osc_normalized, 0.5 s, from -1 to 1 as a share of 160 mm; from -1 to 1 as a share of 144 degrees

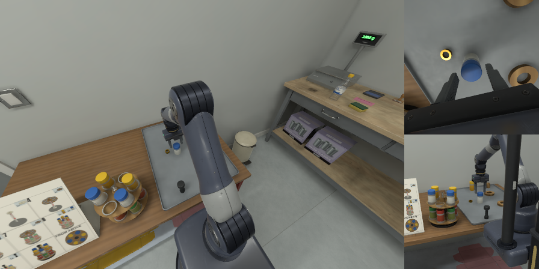R 556 20 90, 0 0 -100, 4 -100 0, 56. Base. Camera 14 117 708, 63 -31 -71, -45 -89 0

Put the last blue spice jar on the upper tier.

[-0.001, 0.001, -0.135, 0.000, 0.000, 0.000, -0.02, 0.000, 0.000, 0.000]
